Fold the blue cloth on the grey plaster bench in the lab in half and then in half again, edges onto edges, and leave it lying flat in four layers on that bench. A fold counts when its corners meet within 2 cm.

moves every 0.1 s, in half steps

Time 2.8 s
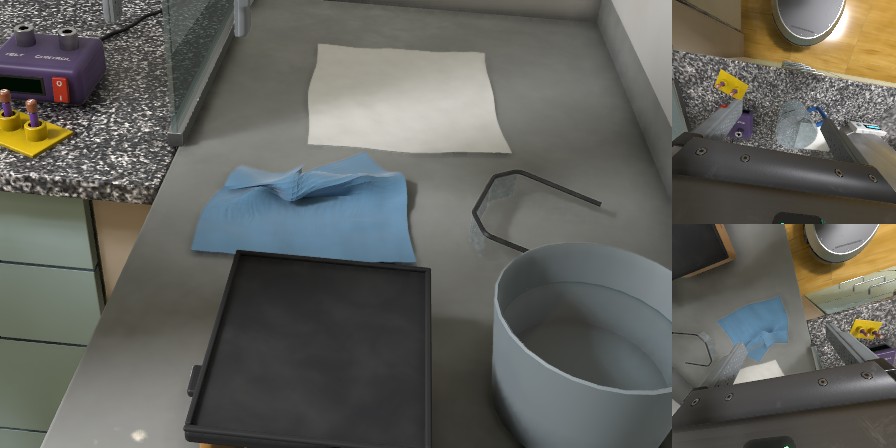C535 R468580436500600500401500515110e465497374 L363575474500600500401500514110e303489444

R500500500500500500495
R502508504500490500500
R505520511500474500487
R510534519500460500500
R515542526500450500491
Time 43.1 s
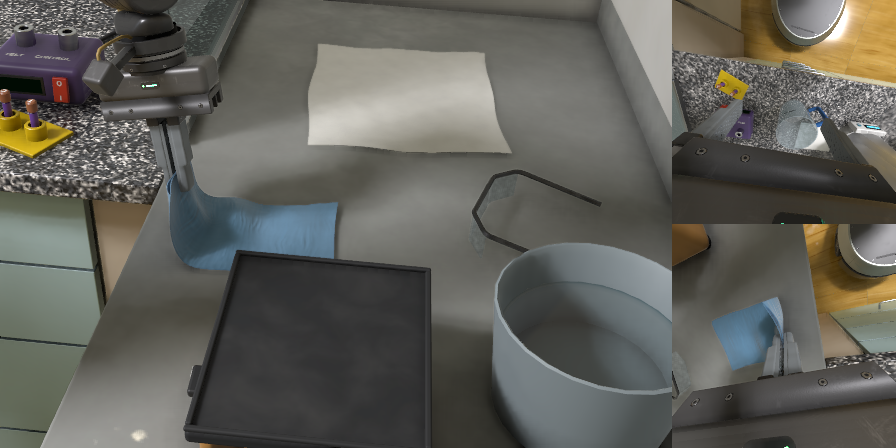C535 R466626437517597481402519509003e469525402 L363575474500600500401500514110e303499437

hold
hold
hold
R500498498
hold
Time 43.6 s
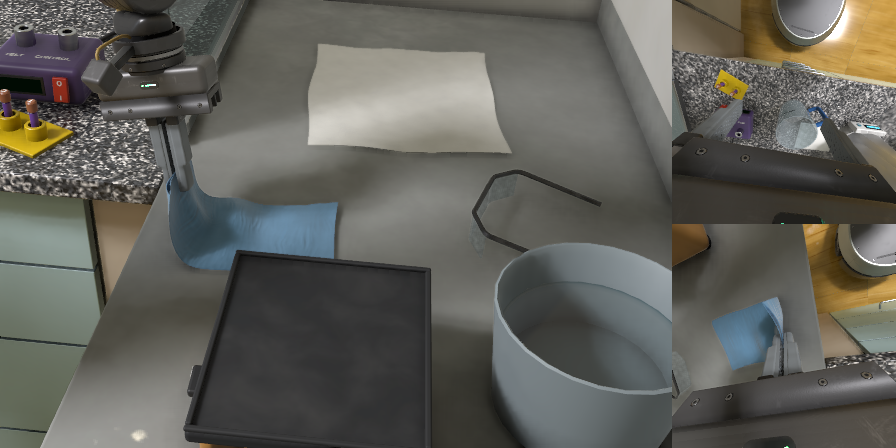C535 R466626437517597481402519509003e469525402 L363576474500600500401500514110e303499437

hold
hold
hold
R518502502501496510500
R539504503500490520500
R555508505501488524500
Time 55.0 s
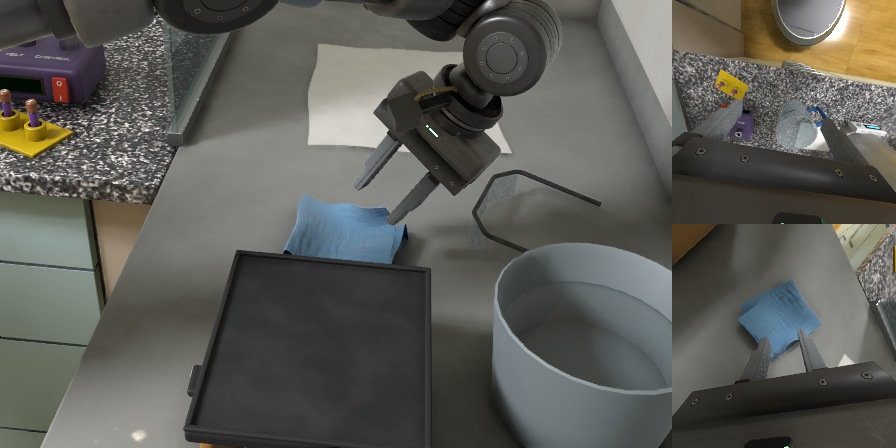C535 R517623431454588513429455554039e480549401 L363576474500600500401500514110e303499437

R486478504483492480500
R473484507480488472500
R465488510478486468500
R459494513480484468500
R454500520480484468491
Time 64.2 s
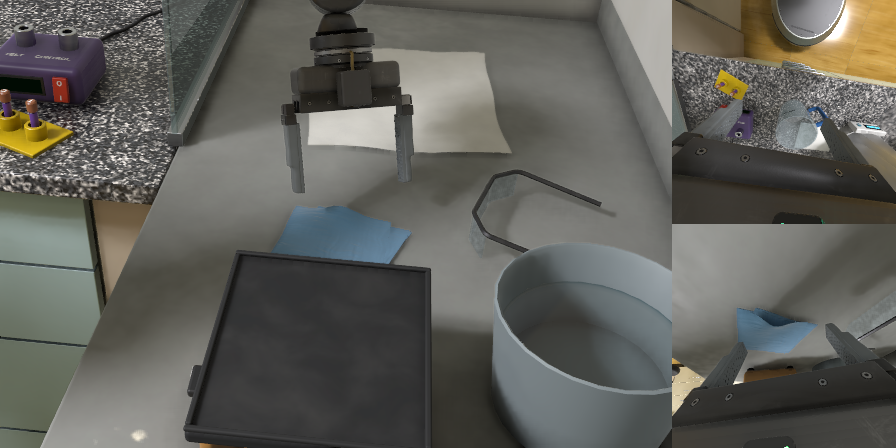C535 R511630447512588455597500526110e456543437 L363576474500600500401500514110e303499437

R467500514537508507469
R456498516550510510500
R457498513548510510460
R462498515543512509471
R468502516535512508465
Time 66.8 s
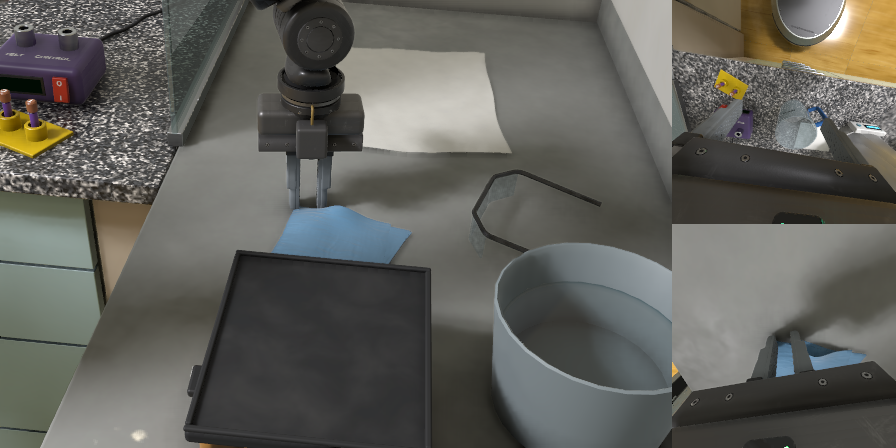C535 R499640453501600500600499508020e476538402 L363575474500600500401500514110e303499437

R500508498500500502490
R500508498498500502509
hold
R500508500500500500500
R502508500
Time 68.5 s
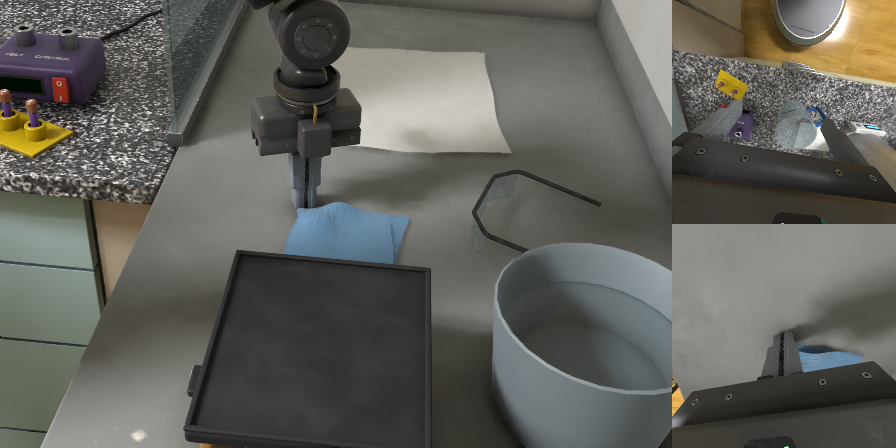C535 R497640453501600500595499532003e475536404 L363575474500600500401500514110e303499437

R494508499500476500500
R496508499500480500500
R498508498500488502500
R498508500
hold
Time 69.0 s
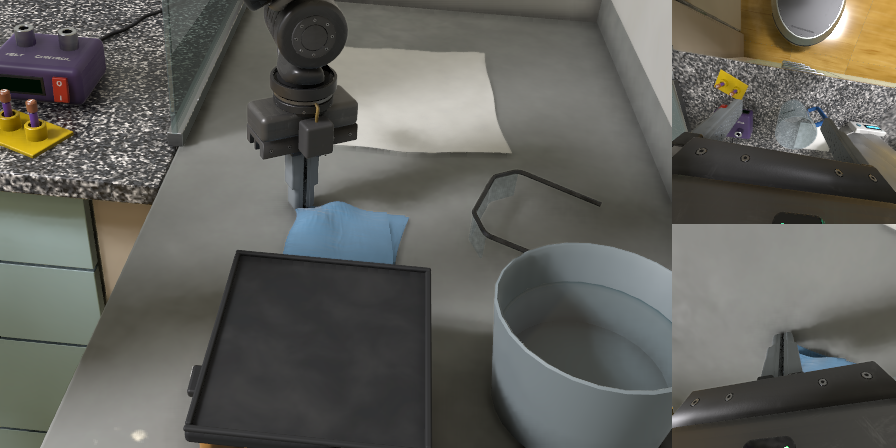C535 R496640453500600500589500545003e474535404 L363575474500600500401500514110e303499437

hold
R500496500500500500506
R500486500500500500511
R500474500500502500500
R502466498500508500525
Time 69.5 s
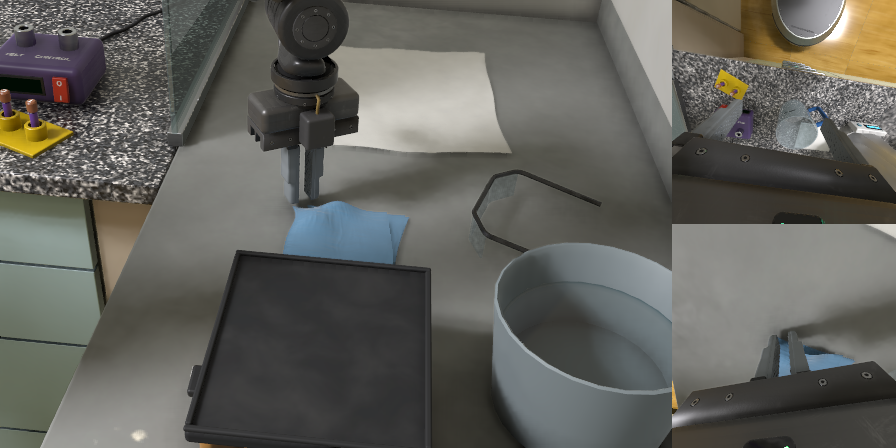C535 R497637453500600500590500544021e473534403 L363576474500600500401500514110e303499437

R509470493500516500500
R519480488500524500529
R526486483500530500500
R530484482500534500534
R532482482500534500500
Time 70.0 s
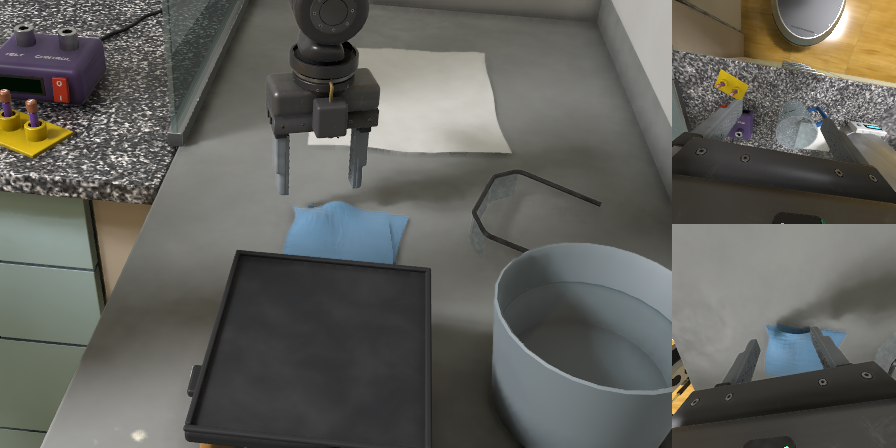C535 R502632449500600500598500522078e474532400 L363576474500600500401500514110e303499437

R532482480500534500529
R528484480500532500500
R524486485500526500500
R515490492500516500500
hold
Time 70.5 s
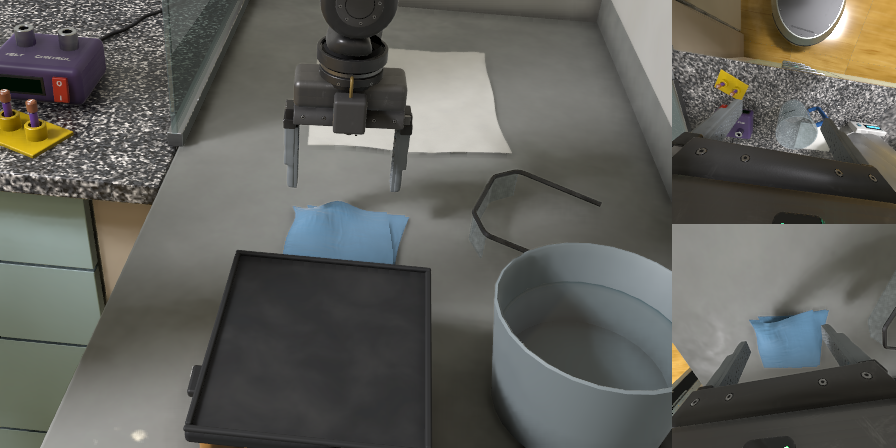C535 R508628446500600500600500500100e475533397 L363575474500600500401500514110e303499437

hold
hold
hold
R483500510500498500488
R468502522500496500471
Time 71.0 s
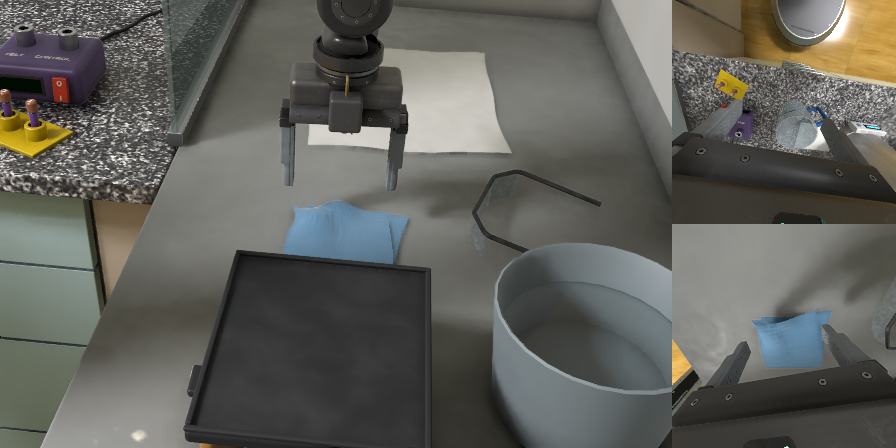C535 R506628447500600500600500501097e475533397 L363575474500600500401500514110e303499437

R459502529500494500500
R459502529500494500461
R465504525500494500500
R472508518500494500469
R483512510500494500500
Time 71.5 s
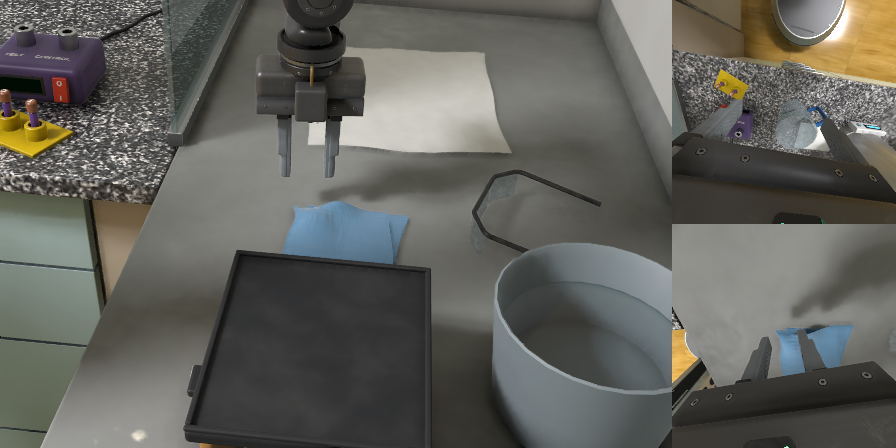C535 R498630453500600500600500506031e473531401 L363575474500600500401500514110e303499437

R491516505500496500476
R496524502500496500500e508518501
R500532500
R502532500
R500528500
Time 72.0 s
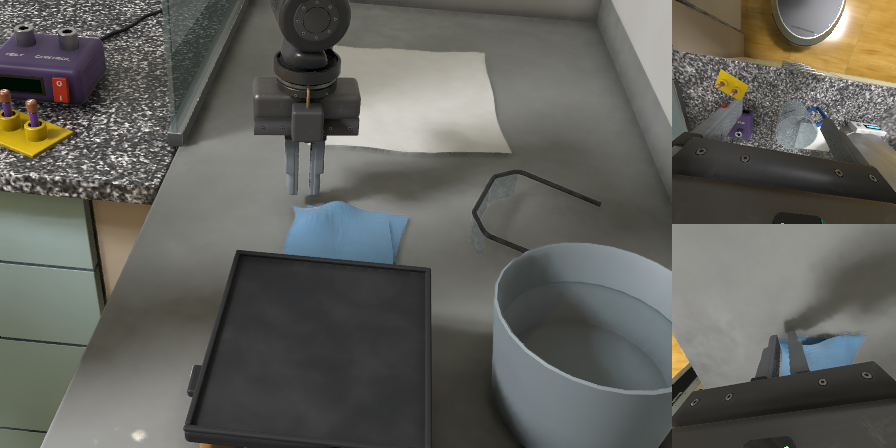C535 R497637454500600499600500508013e475535403 L363576474500600500401500514110e303499437

R498522500
R498518500
R500514500
R500512500
R500508498
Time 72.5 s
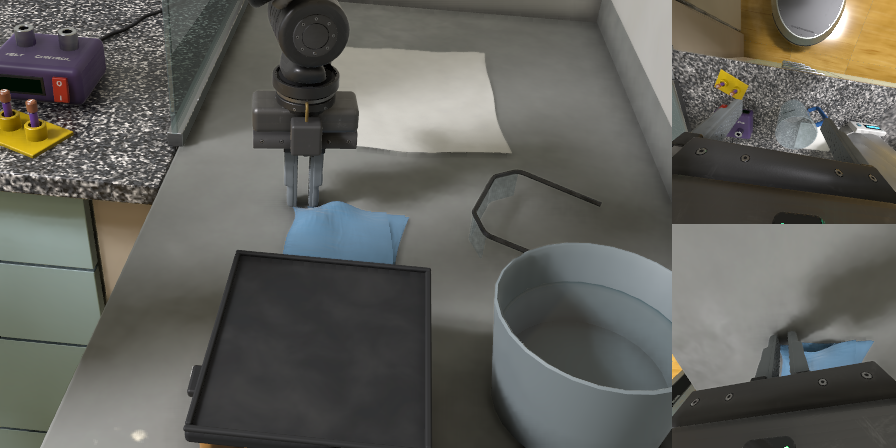C535 R497640454500600500600500508013e475538404 L363575474500600500401500514110e303499437

hold
hold
R500508498500498500496
hold
hold
hold
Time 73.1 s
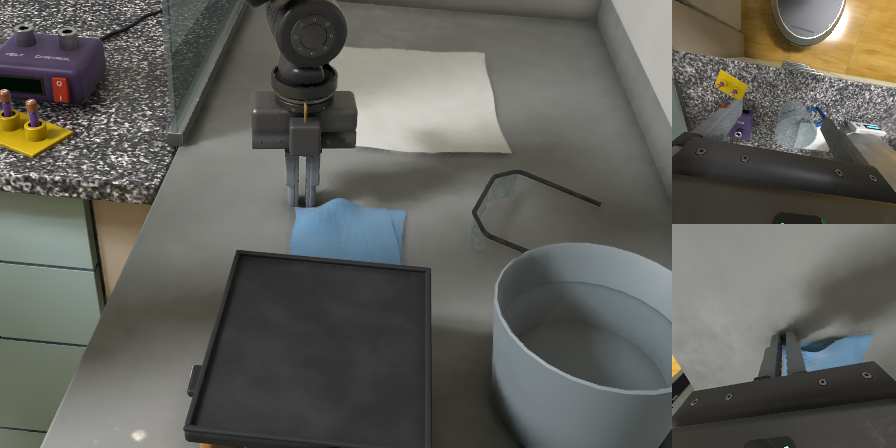C535 R497640454501600500600499509008e475538404 L363575474500600500401500514110e303499437

R500508498500502502497
hold
R498508498
R496508499
R494508497
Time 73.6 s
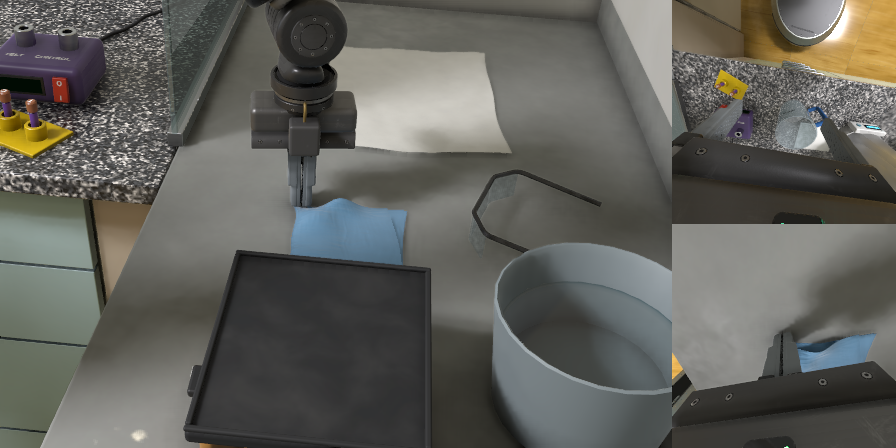C535 R496640454500600500600500508001e475538403 L363575474500600500401500514110e303499437

R494508497
hold
R496508499
hold
hold
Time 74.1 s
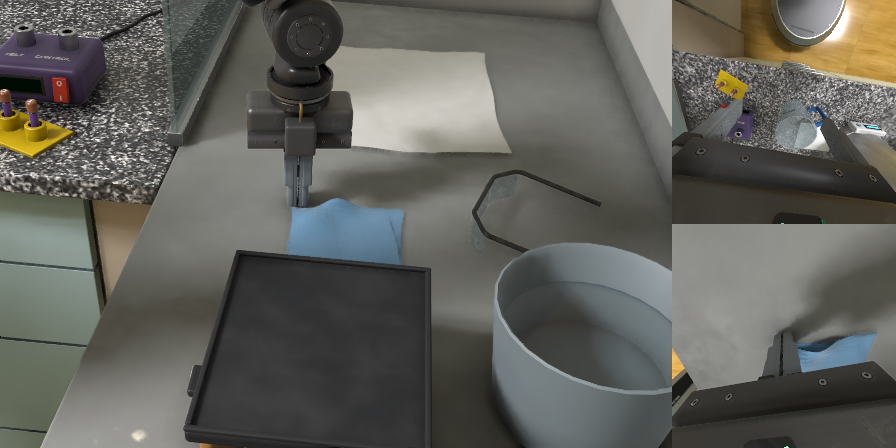C535 R495640454500600500600500508001e475537403 L363575474500600500401500514110e303499437

hold
R500498498500500500508
R500488498500500500513
R500474498
R500464498500500500528
R507468495500502500500
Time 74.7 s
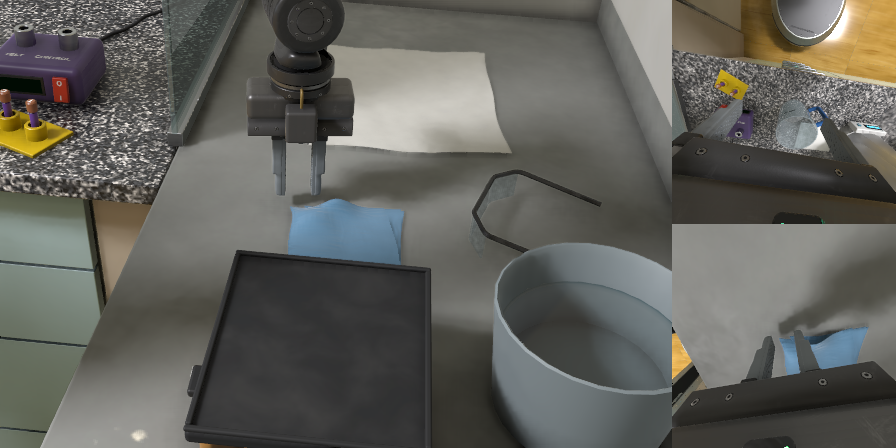C535 R496635453500600500600500508033e475535401 L363575474500600500401500514110e303499437

R519478490500504500529
R529484486500506500500
R530486484498506500534
R532484484500506500500
R530482484500506500528
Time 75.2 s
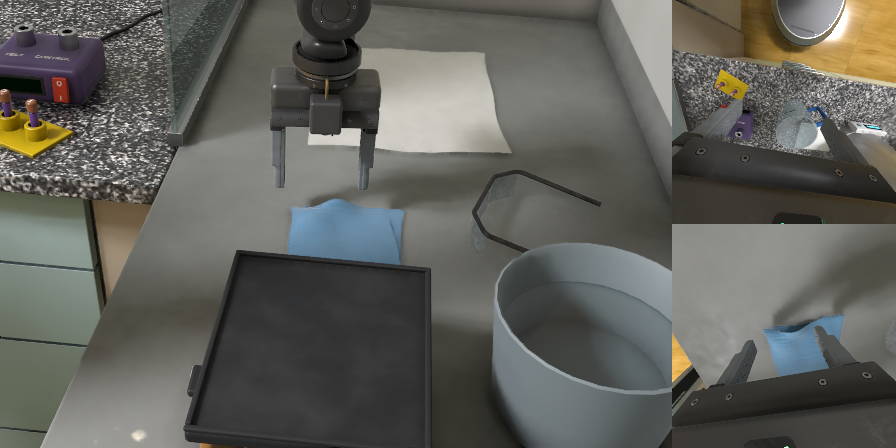C535 R503631450500600500600500503088e475533399 L363576474500600500401500514110e303499437

R528482484500506500500
R525484487500506500500
R515492492
hold
hold
hold
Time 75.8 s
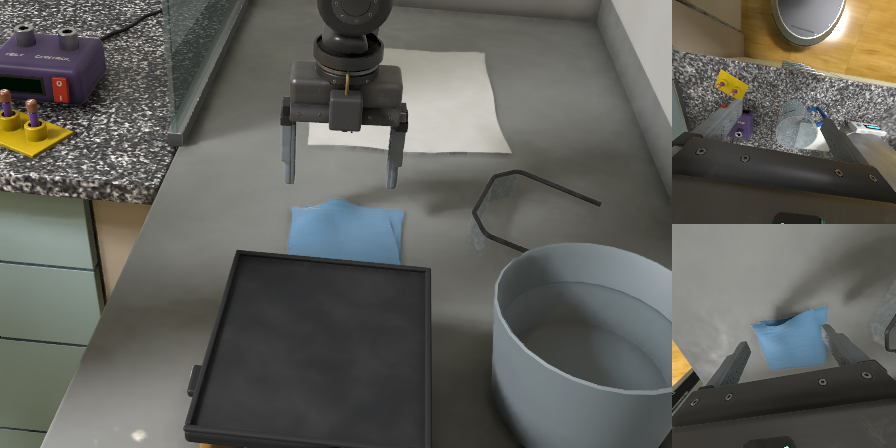C535 R507628448500600500600500500100e475533398 L363575474500600500401500514110e303499437

hold
hold
R512504502500500502470
R523510503499500504460
R533514504499500504460
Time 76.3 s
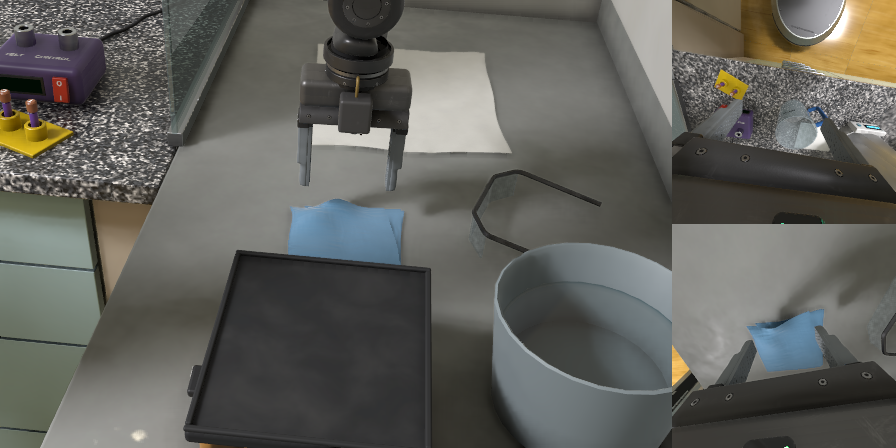C535 R510630448498600500600502500075e475534400 L363575474500600500401500514110e303499437

R535516504500500504460
R537516503500500504464
R535516504501500506500
R533516504501500506500
R529516504500500504500
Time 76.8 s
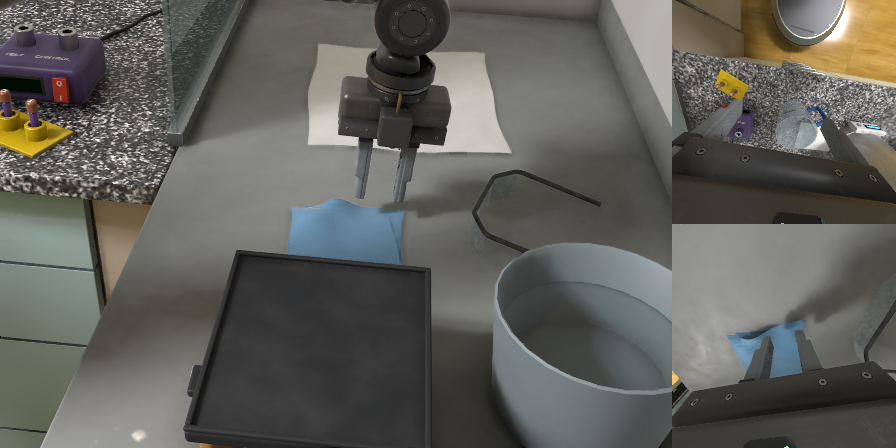C535 R519634449493600500600507500032e475541407 L363575474500600500401500514110e303499437

R518520502
R506524501
R500524500
R500520498
R500514498
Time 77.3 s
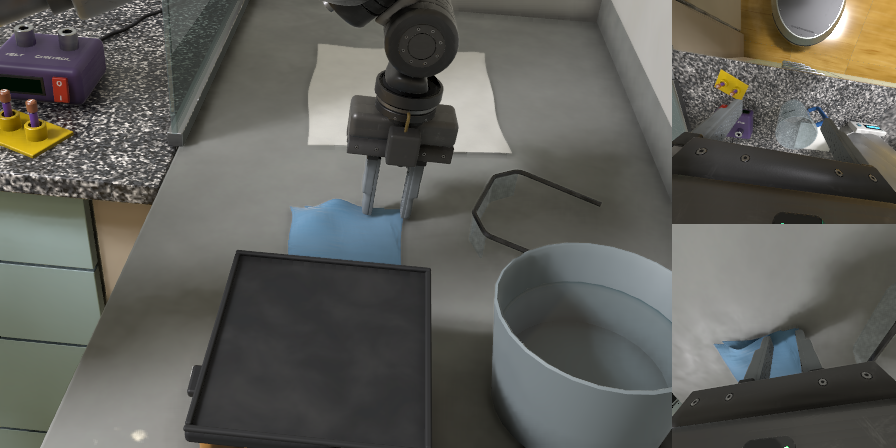C535 R521639449493600500600507500032e476546409 L363575474500600500401500514110e303499437

R500510500
hold
hold
hold
R500506500500500498500
R500506500499500494494
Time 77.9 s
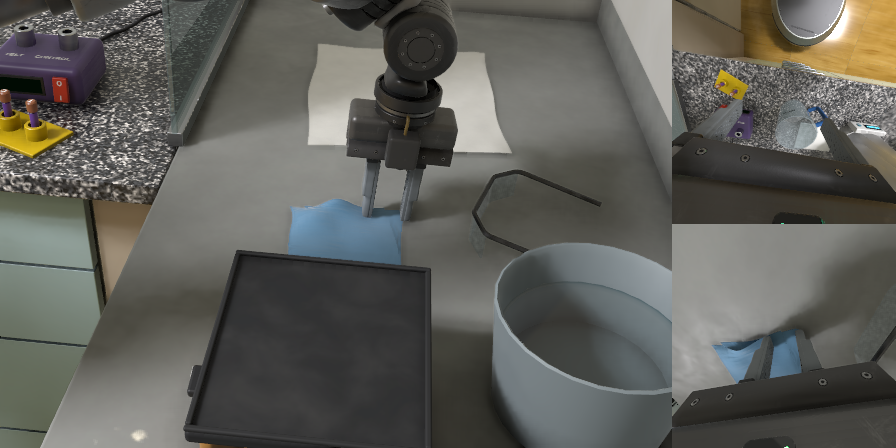C535 R521640449494600500600506500032e476546409 L363575474500600500401500514110e303499437

R500506500
R504506501500500498490
R506506501
R506506499500500502496
R506506499
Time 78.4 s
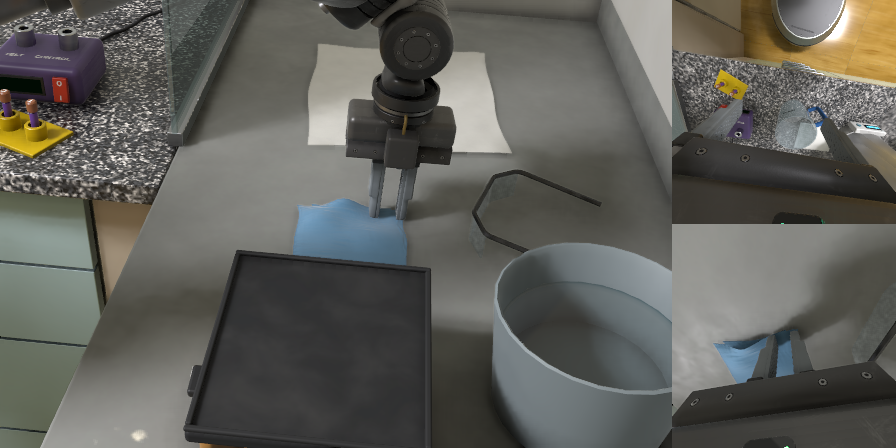C535 R521640449496600500600504500019e476546409 L363575474500600500401500514110e303499437

R508506499500500502495
hold
R506506499500500502500
hold
hold
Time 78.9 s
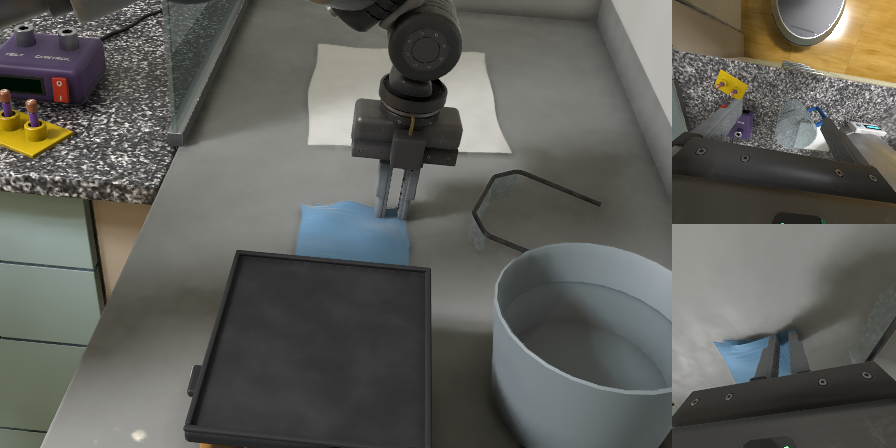C535 R522640449494600500600506500014e476547410 L363575474500600500401500514110e303499437

hold
R502494498
R502482498500500500510
R502470500
R498464500500500500534
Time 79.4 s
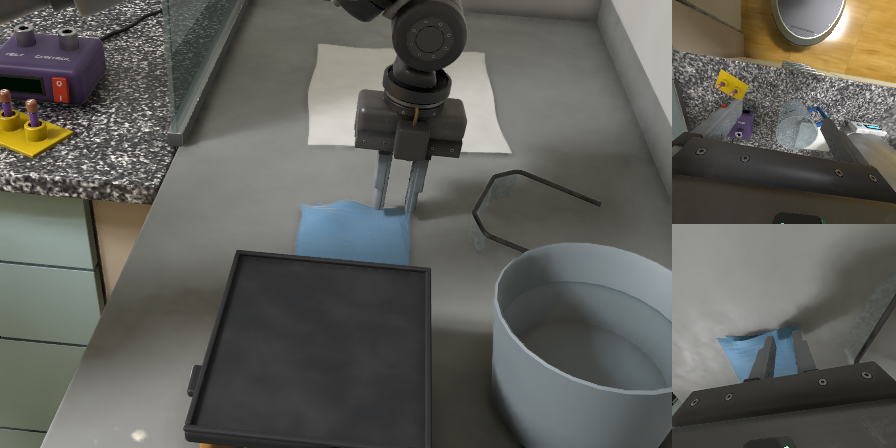C535 R523636449494600500600506500031e476545410 L364576474500600500401500514110e303499437

R484466500500500498500
R471472498500500496540
R463476495499500494533
R461476495499500494540e501470464
R463478495499500494531e502476466
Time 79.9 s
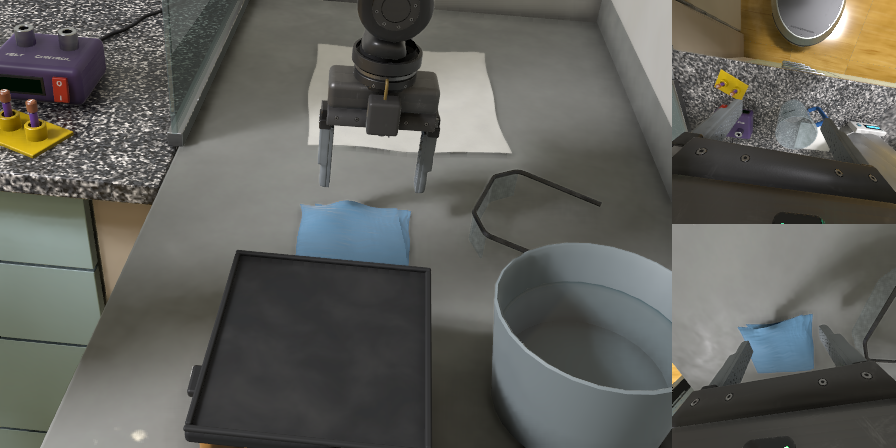C535 R515629449498600500600502500101e475537404 L363575474500600500401500514110e303499437

R467480496499500494500e499478472
R477488497
hold
hold
hold
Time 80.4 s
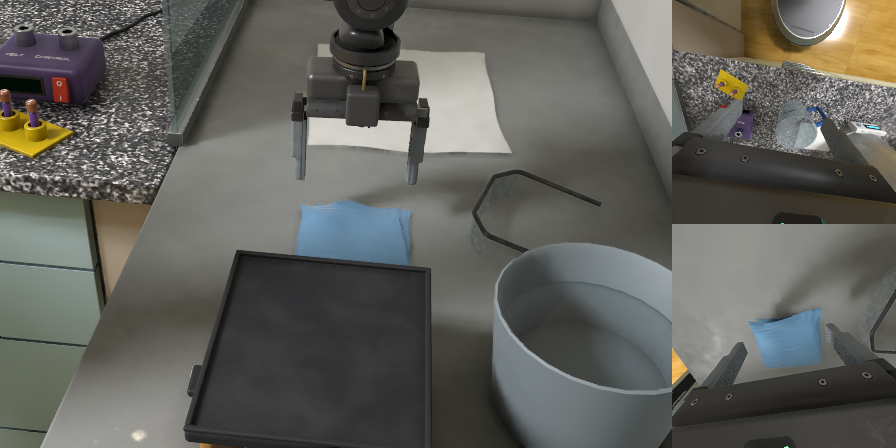C535 R512627448500600500600500500110e475534400 L363575474500600500401500514110e303499437

hold
R496478502
R491454505
R489436507
R487432508
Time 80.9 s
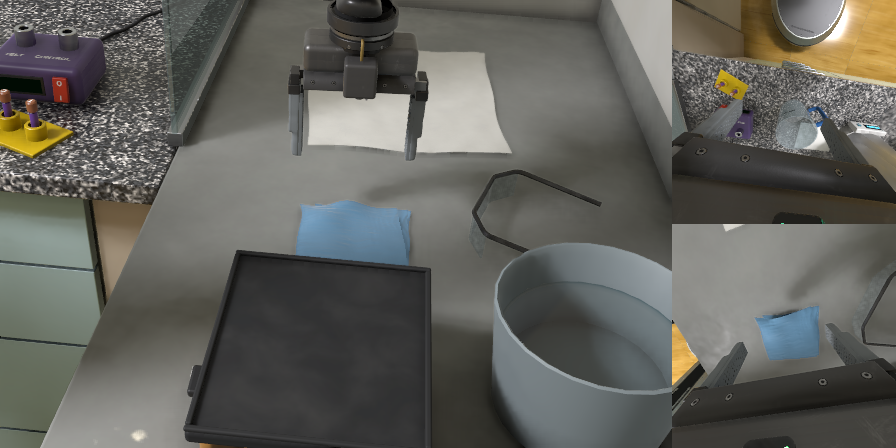C535 R510618449500600500600500500110e473530400 L363575474500600500401500514110e303499437

R489436507
R491446505
R494468503
hold
R498498500
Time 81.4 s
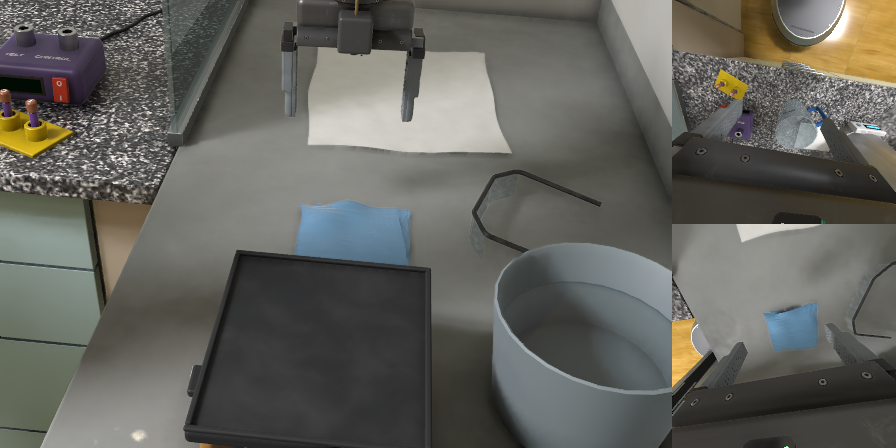C535 R508609450500600500600500500110e469524401 L363575474500600500401500514110e303499437

R500500500
hold
hold
hold
hold
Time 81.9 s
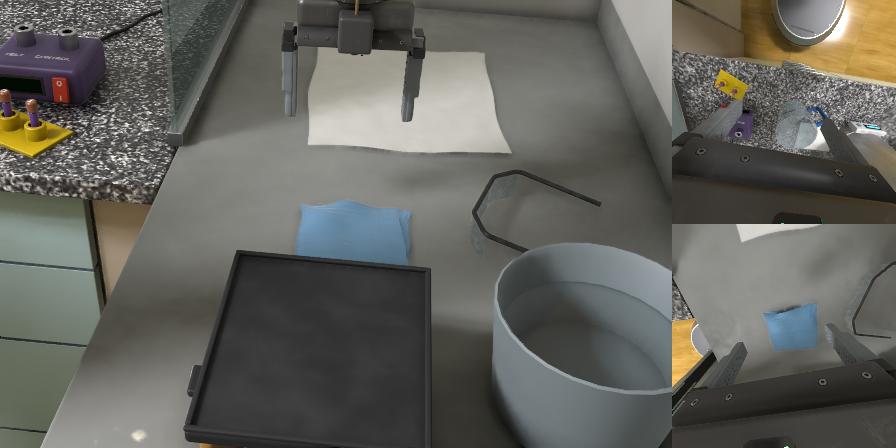C535 R508609450500600500600500500110e469524401 L363575474500600500401500514110e303499437

hold
hold
hold
hold
hold
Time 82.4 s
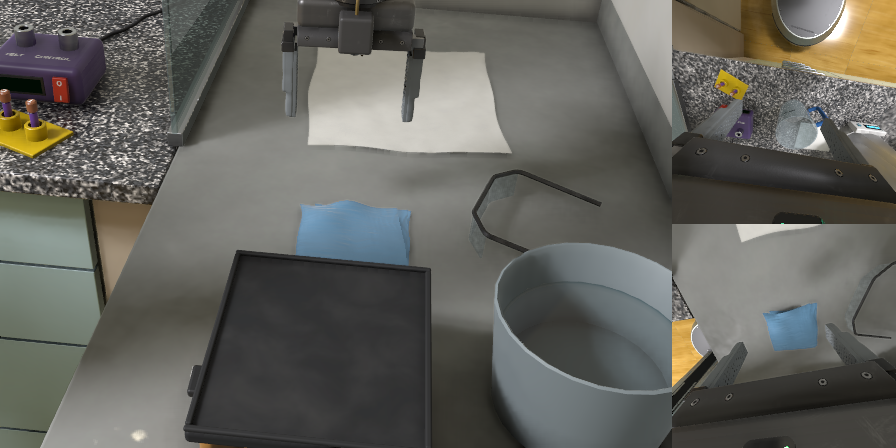C535 R509609450500600500600500500110e469524401 L363576474500600500401500514110e303499437

done
